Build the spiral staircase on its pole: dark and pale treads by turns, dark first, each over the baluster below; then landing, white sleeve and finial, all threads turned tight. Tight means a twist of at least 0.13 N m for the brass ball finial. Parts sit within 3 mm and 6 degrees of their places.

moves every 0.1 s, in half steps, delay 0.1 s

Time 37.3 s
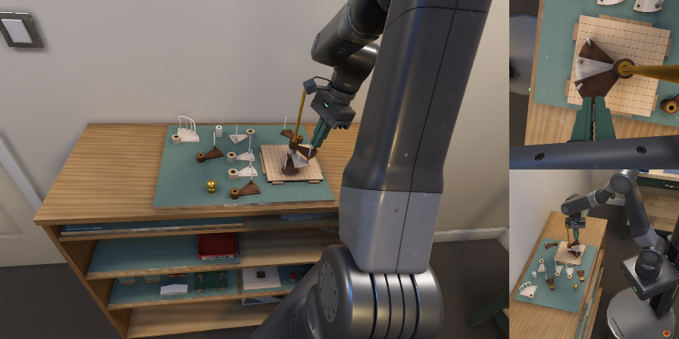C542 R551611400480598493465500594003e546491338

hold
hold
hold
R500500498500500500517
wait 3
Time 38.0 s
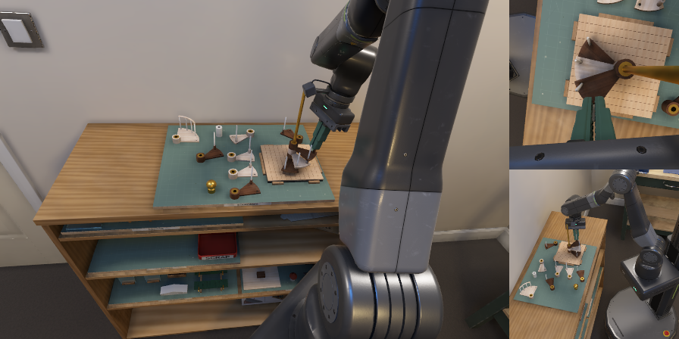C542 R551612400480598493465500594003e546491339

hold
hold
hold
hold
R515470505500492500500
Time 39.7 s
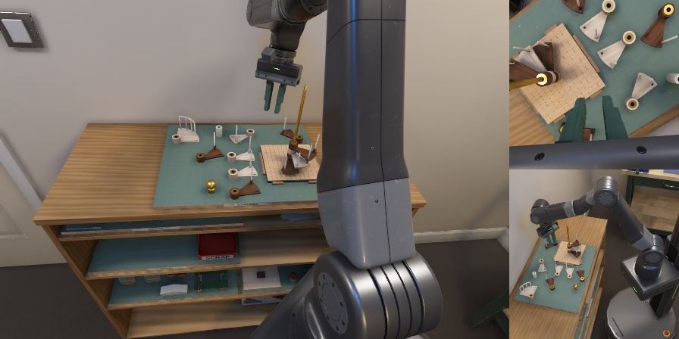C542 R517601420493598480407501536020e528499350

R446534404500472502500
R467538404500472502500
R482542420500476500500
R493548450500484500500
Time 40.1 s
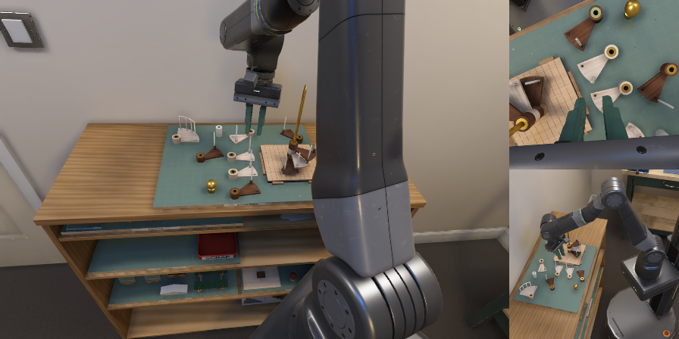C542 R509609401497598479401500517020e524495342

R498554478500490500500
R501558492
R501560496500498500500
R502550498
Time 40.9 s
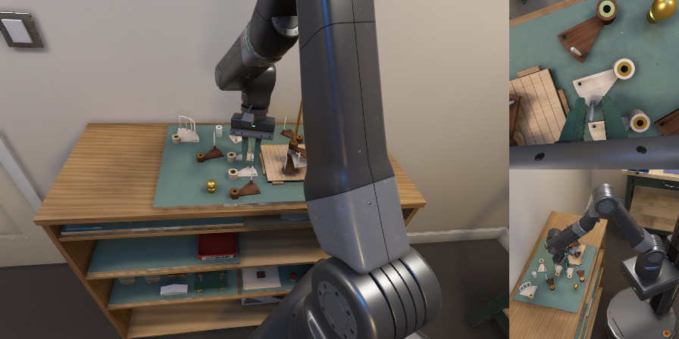C542 R508627399498598479401500512020e519501350

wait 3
R502498498
R504496497
hold
R502498498
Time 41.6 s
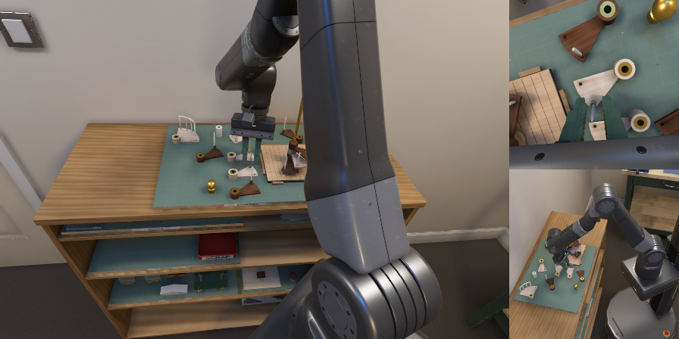C542 R508627399498598479401500512020e520501349

hold
hold
R500498498500500500480
hold
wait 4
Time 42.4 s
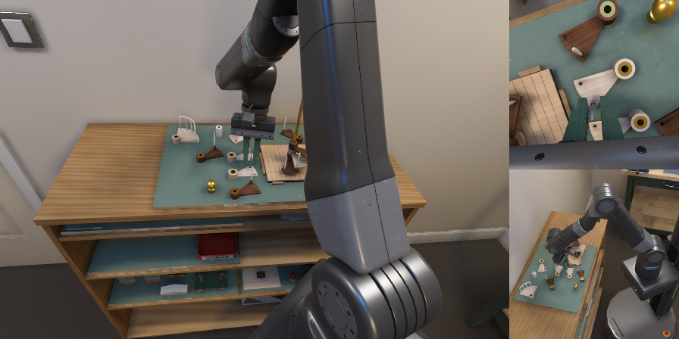C542 R508627399498598479401500512003e519501350

hold
hold
R500466498
R500432500
R498402502500502500500
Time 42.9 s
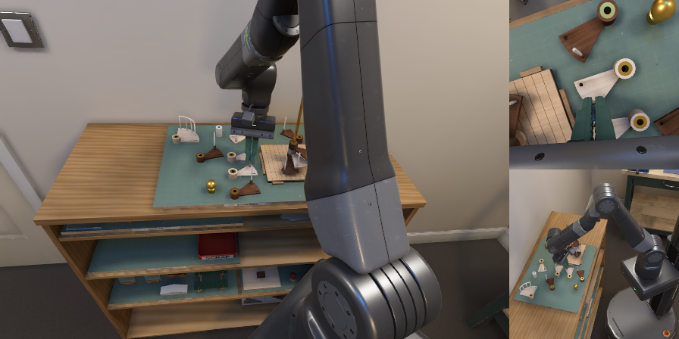C542 R508625399498598479401500512003e520500348

R499388506500504500500
R503380506500508500500
R513380502500512500500
R531384492500518500500
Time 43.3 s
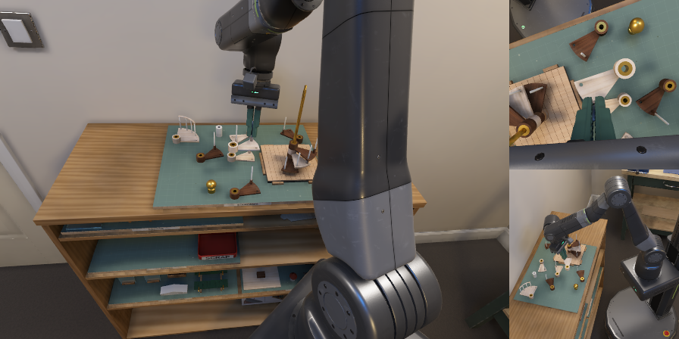C542 R509599400497598480401500516003e527490334

R550392483498522500500
R569406478498526500500
R581418478500530500500
R591426486500530500500
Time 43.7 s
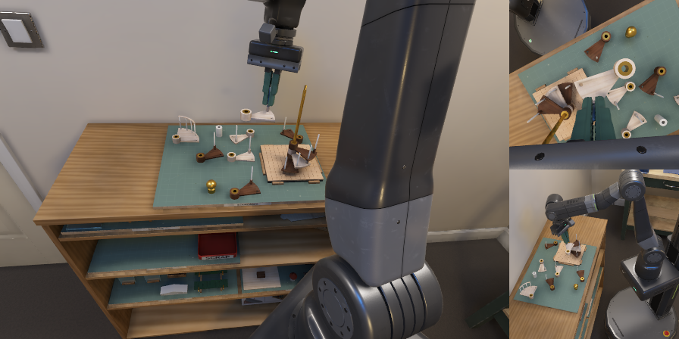C542 R520577397493598480406500533003e537485322

R595430496500530500500
R592442512500532498500
R583454524500530498500
R564478531498526498500
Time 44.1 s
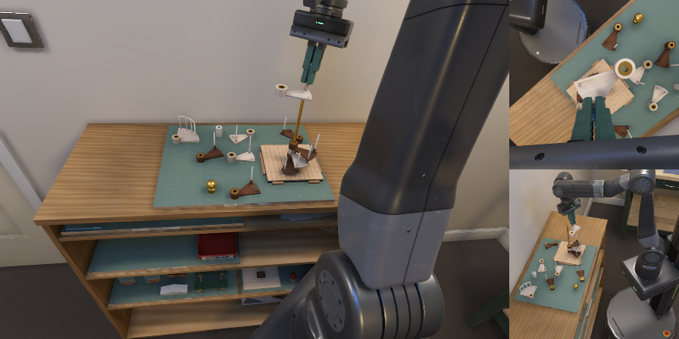C542 R540563398488598483416500554003e543483319

R546496530500522500500
R522504521500512500500
R505500505
hold
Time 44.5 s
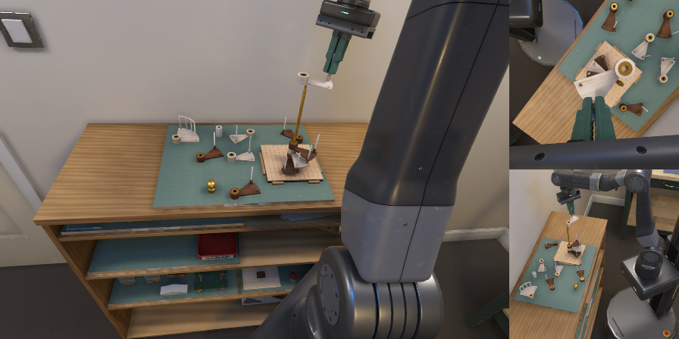C542 R549562403486598483424500565003e544485323

R499498496
hold
hold
R505500507
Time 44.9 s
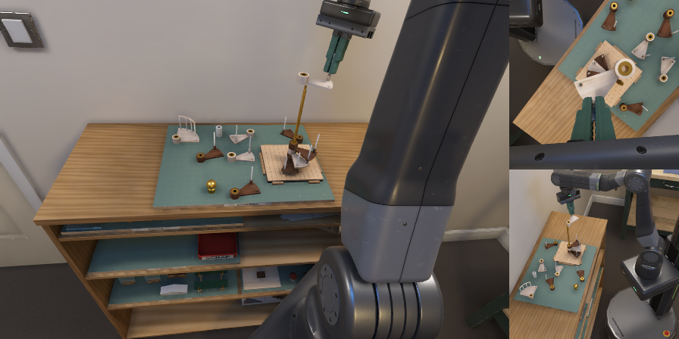C542 R549562403486598483424500564003e544484323

R511502514
R515504518
R513504514502500500500
R508506509
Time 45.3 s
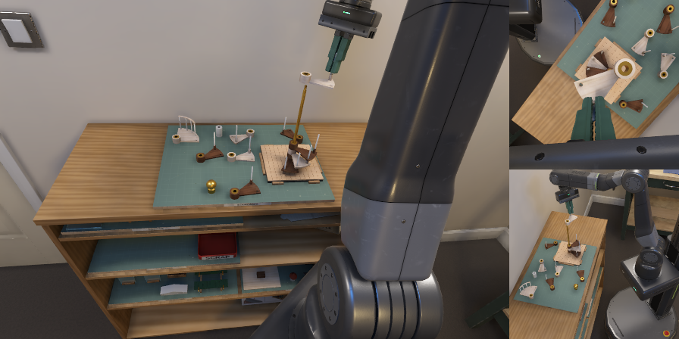C542 R551563407486598484424500565003e545486327

R505510503
R502512502
R500514500
R499514496
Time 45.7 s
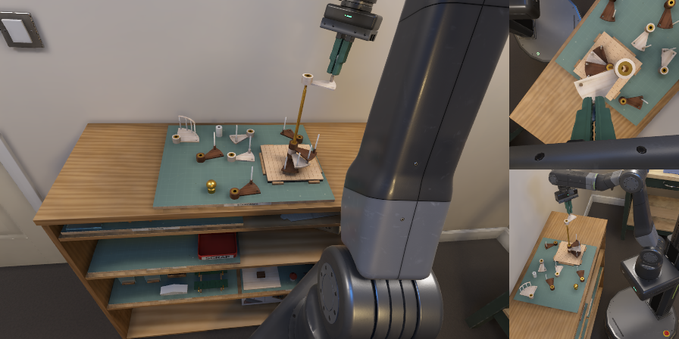C542 R552565408486598484424500564003e545486328

R499514496
R500518498
R500524498
R499534496
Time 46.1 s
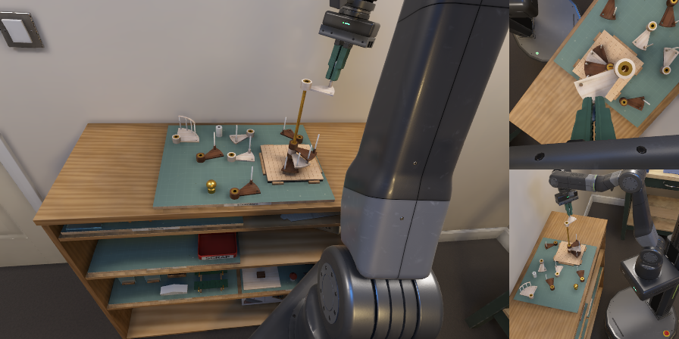C542 R552568408486598484424500564003e545486329

R500548498
R500564498
R500572498
R499568496
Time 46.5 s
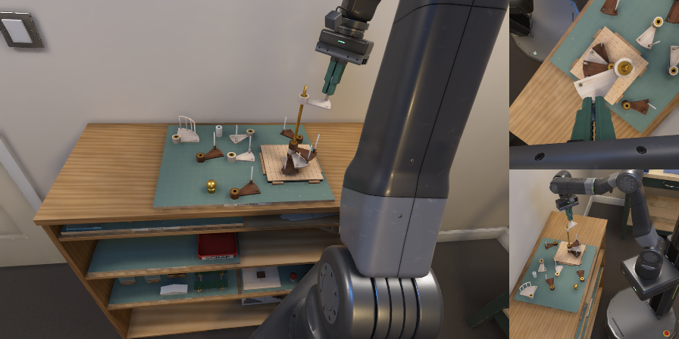C542 R552581408486598484424500564003e545488333

R499560496
R500546498
R500534498
R499526496
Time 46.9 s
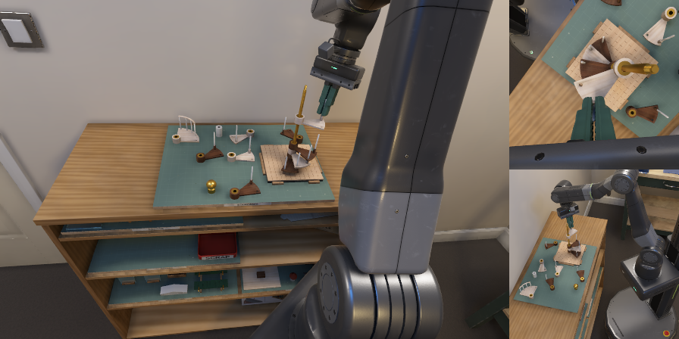C542 R552593408486598484424500564003e545490338

R499520496
R500520498
R500524498
R500532498
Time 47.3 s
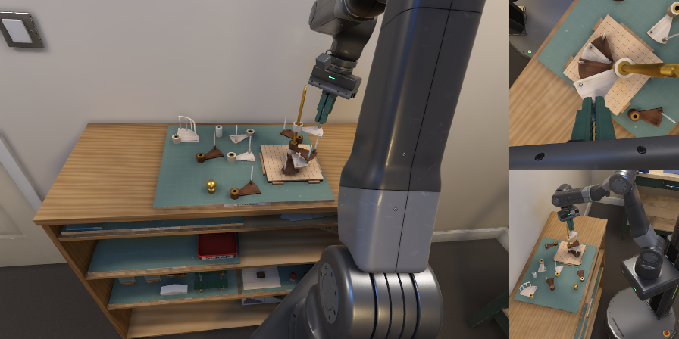C542 R552597408486598484424500564003e545491339

R500536498
R500532498500502500500
R499524496
R499518496
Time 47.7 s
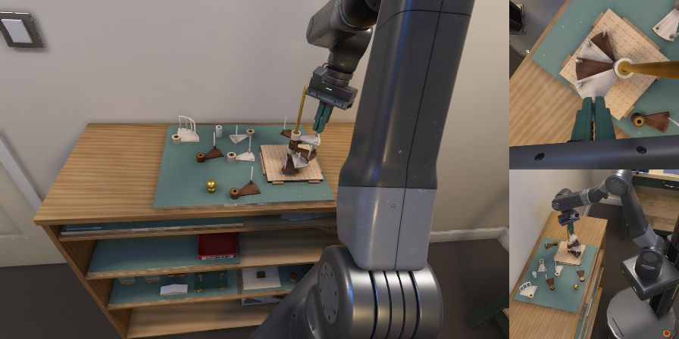C542 R552605408486598484424500565003e545493343

R500512498
hold
R500500498
hold
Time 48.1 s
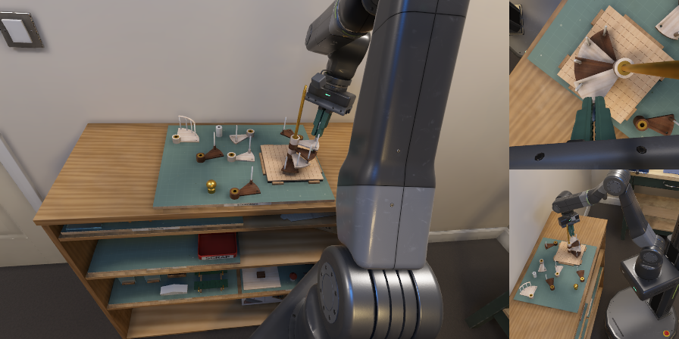C542 R552608408486598484424500565003e545494345

hold
R500500498500500500517
hold
hold
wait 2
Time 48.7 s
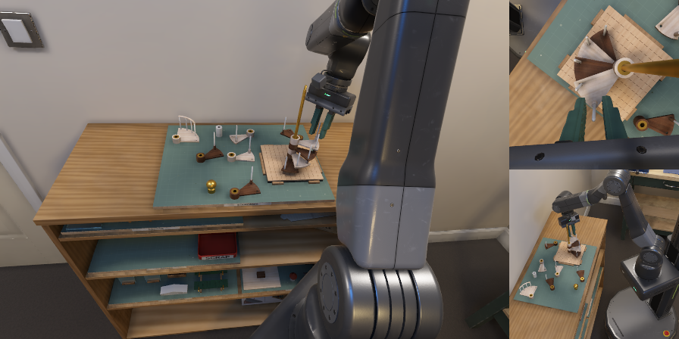C542 R552608408486598484424500565020e545494345

hold
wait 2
R505468507500496500500
R513434514500492500500
R512410510500484500500
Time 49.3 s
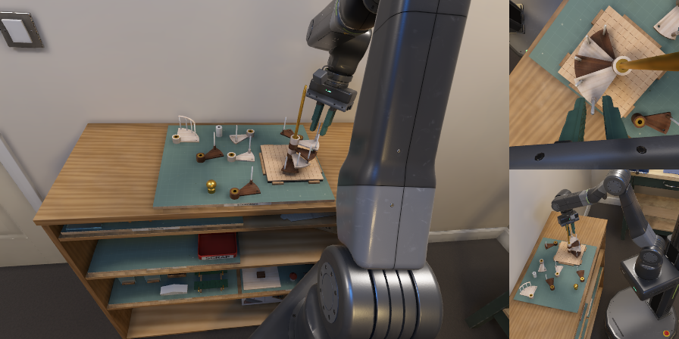C542 R553604409486598484423500564020e545494344

R504402497500474500500
R491414469500466500500
R481436440500462500500
R469464414500462500500
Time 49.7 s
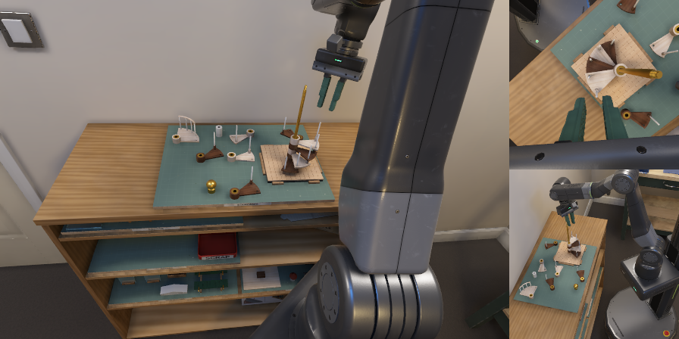C542 R553585406490598481412500547020e545489336

R456488398500462500500
R438514403500466500500
R423534420500472500500
R407550445500478500500
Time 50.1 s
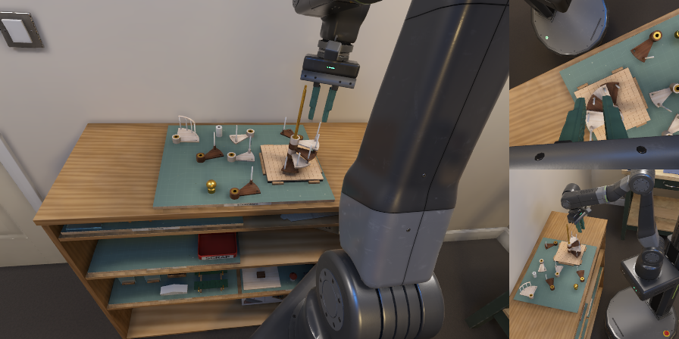C542 R542585387495598480402500522020e542483318

R399558469500482500500
R398566487498484500500
R402572499498486500500
R416576505500486502500
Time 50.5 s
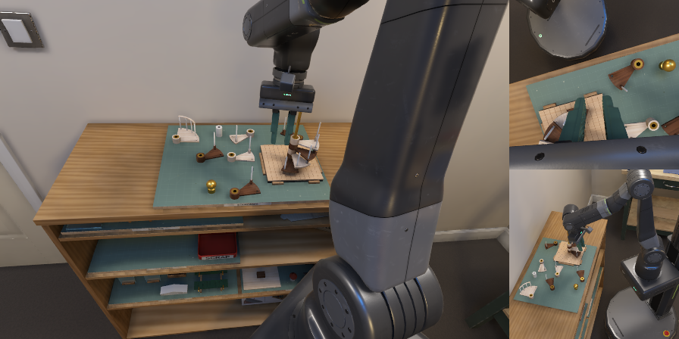C542 R521598381499598479400501508020e535484319

R434576508500486502500
R463572507500490502500
R484568503500494502500
R498562500
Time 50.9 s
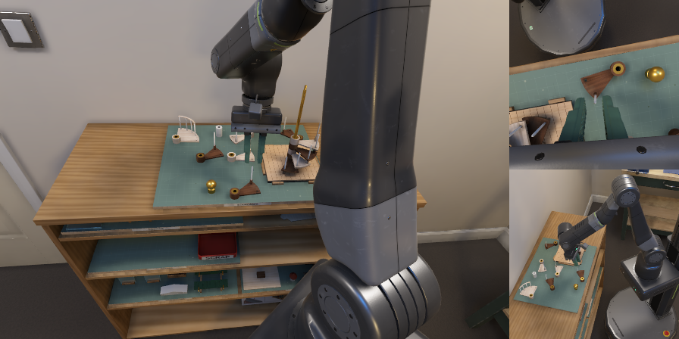C542 R509614382500598479400500499020e525489331

R502558498
R502548498502500500500
R500536498
R500518498
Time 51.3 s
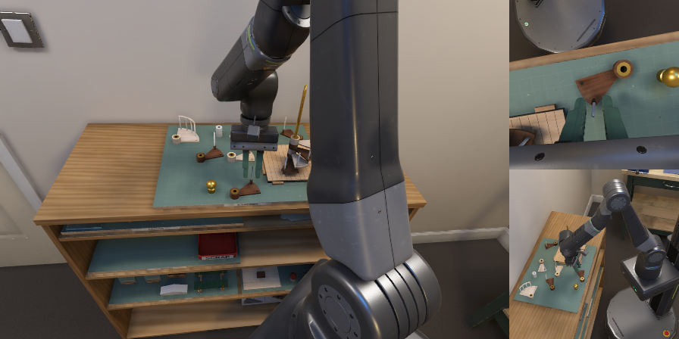C542 R509625382500598479400500498020e520494339

R502506498
hold
hold
R500498500500500500480
hold
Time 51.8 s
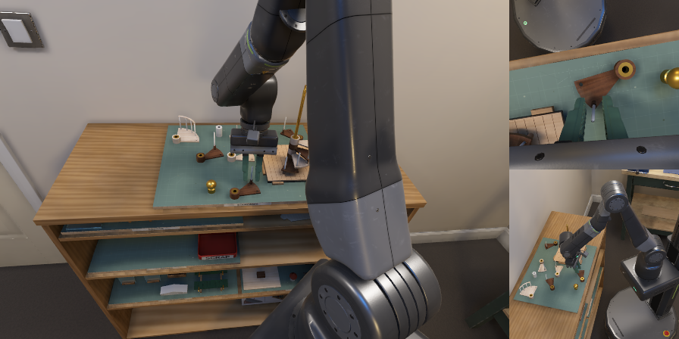C542 R509627382500598479400500498020e519495340

hold
hold
hold
hold
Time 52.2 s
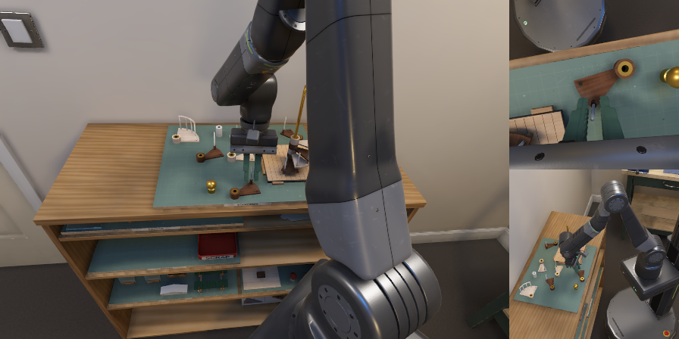C542 R509627382500598479400500498003e519495340

hold
hold
R502468498
R502434500500502500500
R505406503500504500500
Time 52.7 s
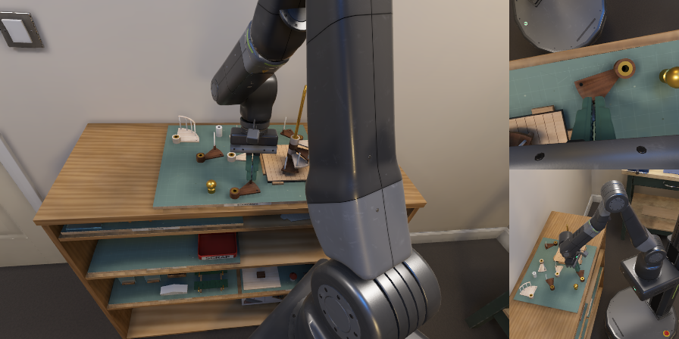C542 R509623383500598479400500498003e522492336

R509394506500508500500
R513386514500510500500
R518386519500512500500
R523388526498512500500
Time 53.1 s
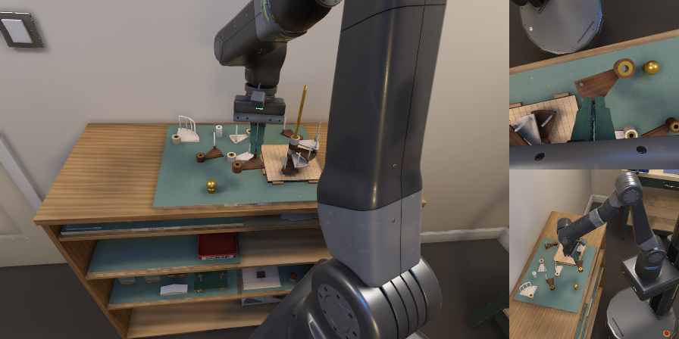C542 R511600385499598480400500505003e530486324

R526390534498510500500
R531394539500508500500
R534398545500506500500
R542406554500506500500
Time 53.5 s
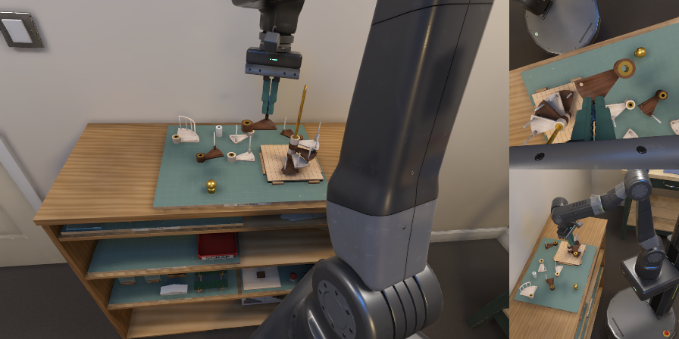C542 R516579391497598479401500511003e534484320

R550416562
R559434571500504498500
R566454576500504498500
R572480573500504500500
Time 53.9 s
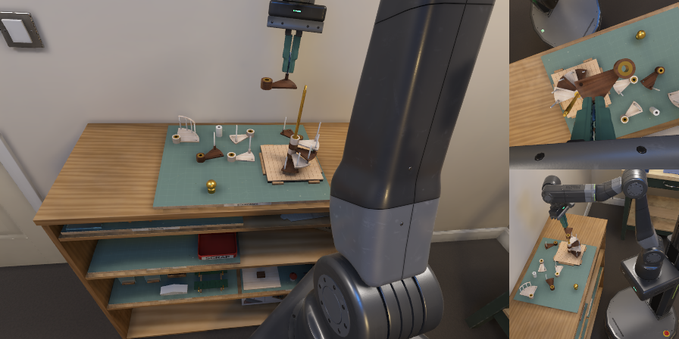C542 R529560407497598479401500515003e537487329

R574502560
R565516535
R551518511
R528510497
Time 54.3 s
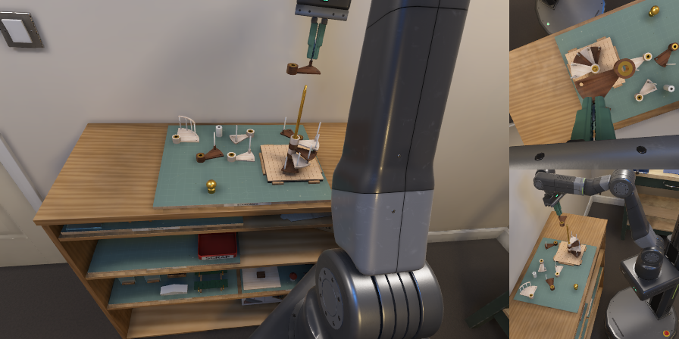C542 R543561418496598479401500517003e541491338

hold
R499500496
hold
hold
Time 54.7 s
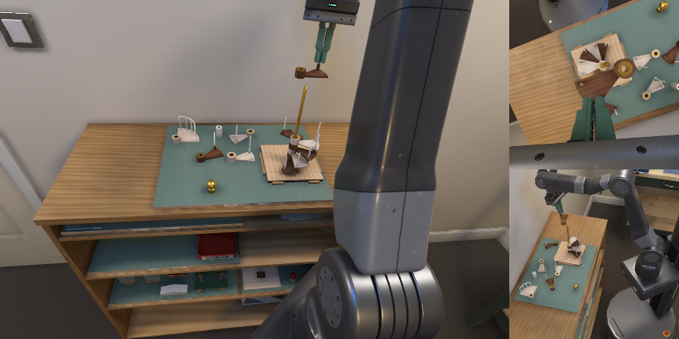C542 R546562417496598479401500516003e541491338

hold
R507498493500502500500
R514500489
R518502487
R516504487
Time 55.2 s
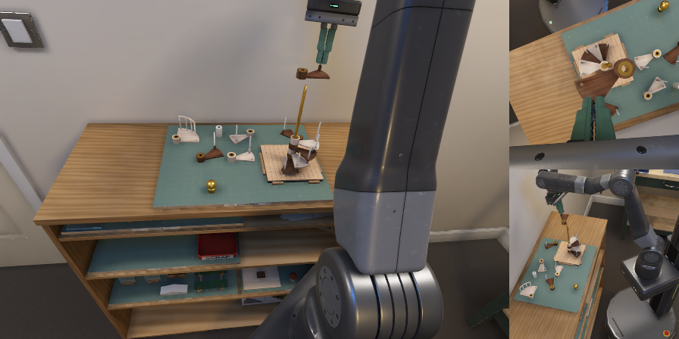C542 R548562416496598479402500517003e542490337

R510506490
R507508493
R503510495
R501512496
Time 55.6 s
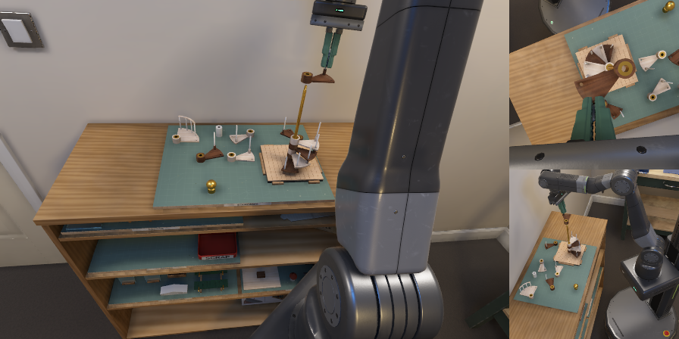C542 R550564415496598479402500517003e542490336

R499514496
R500514498
R500516498
R500520498
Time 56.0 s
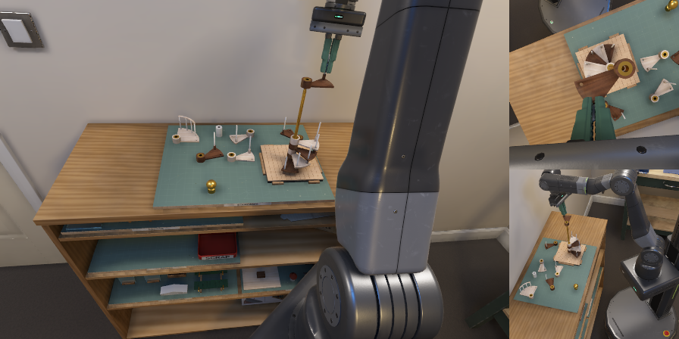C542 R550567415496598479402500517003e542490337

R499530496
R500540498
R500554498
R500564498
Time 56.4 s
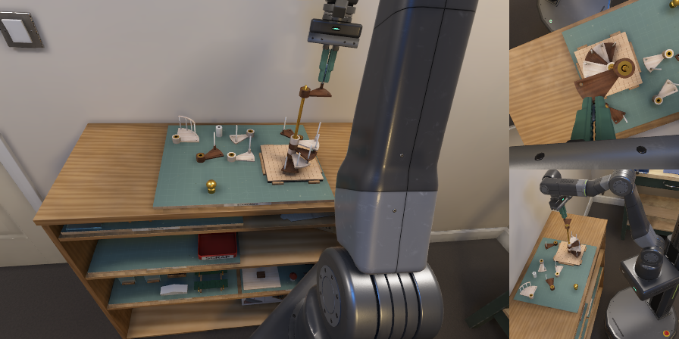C542 R550575415496598479402500517003e542491339

R500562498
R500550498
R499536496
R499528496
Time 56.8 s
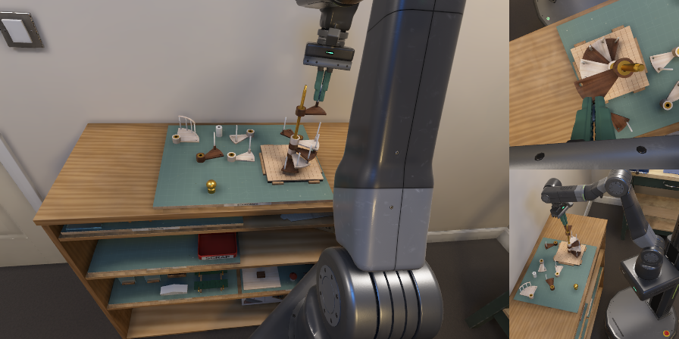C542 R550588415496598479402500517003e542493343

R499520496
R500518498
R500520498
R500526498
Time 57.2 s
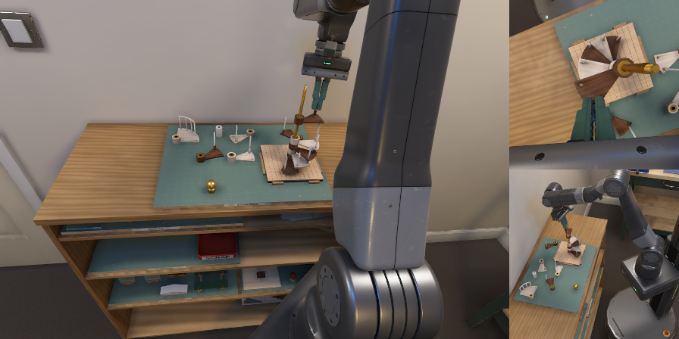C542 R550592415496598479402500517003e542494344

R499532496
R499534496
R500530498
R500522498
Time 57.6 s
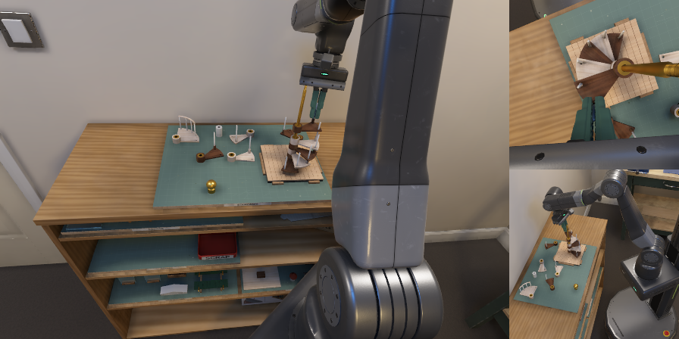C542 R550599415496598479402500517003e542496347

R499516496
R501510496
R500504498
R500500498
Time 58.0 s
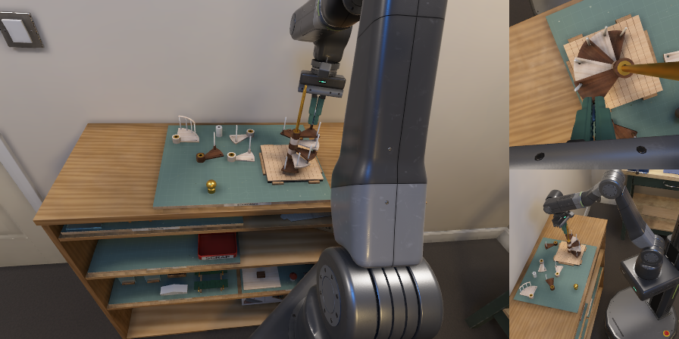C542 R550603415496598479402500517003e541497349

hold
hold
R500498498500500500517
hold
hold
